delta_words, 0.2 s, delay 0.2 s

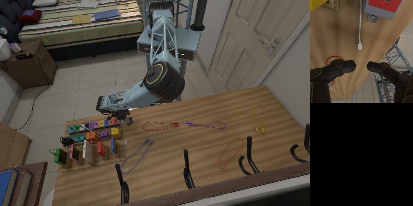R -223 939 558, 36 90 24, -38 -9 92, 22, tips 0 -24 158, 30 125 157, 0 22 160, -30 125 157. Camera 1016, -3 81 58, 100 4 0

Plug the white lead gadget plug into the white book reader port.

R right 1 down 15 ccw 1t500500500i500500500m500500500r500499500
